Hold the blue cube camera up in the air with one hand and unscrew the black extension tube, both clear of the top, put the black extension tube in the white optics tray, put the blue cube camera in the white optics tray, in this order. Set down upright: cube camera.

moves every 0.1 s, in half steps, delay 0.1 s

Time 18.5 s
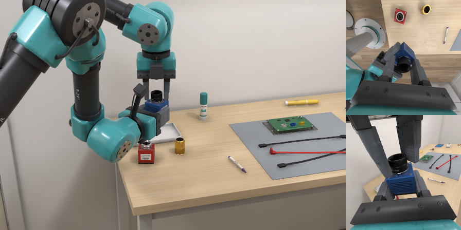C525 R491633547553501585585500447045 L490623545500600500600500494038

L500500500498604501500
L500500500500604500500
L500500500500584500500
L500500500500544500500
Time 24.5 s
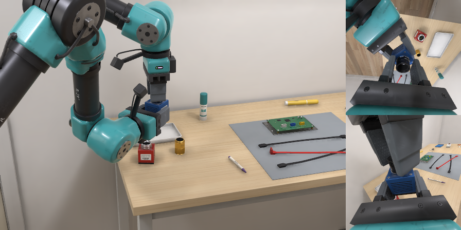C525 R491633547553501585585500447045 L490622545500600500491500600038

L500500500498604501500
L500500500500606500500
L500500500500606500500
L500500500500606500500
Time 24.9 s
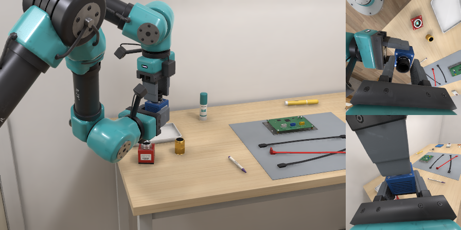C525 R491633547553501585585500447045 L490622545500600500564500577038

L500500500500606500500
L500500500500604500500
L500500500498606501500
L500500500498606501500
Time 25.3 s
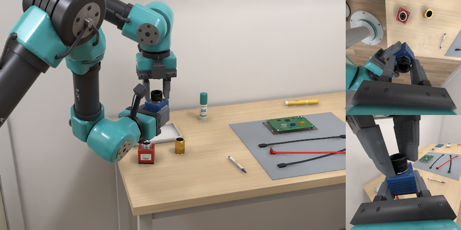C525 R491633547553501585585500447045 L490622545500600500600500508038

L500500500500606500500
L500500500500604500500
L500500500500604500500
L500500500500574500500
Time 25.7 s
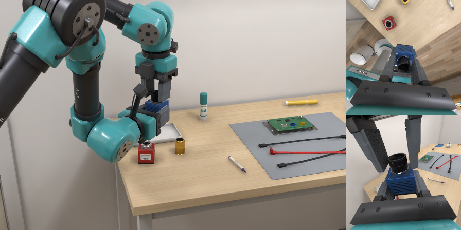C525 R491633547553501585585500447045 L490622545500600500576500435038

L500500500500530500500
L500500500500506500500
L500500500500500500462
hold
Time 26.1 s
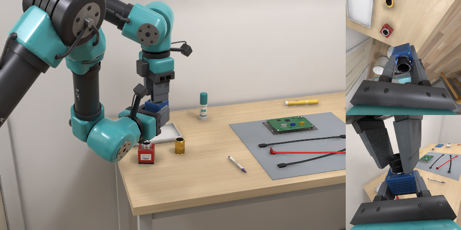C525 R491633547553501585585500447045 L490622545500600500550500413038

hold
hold
hold
L500500500500468500500
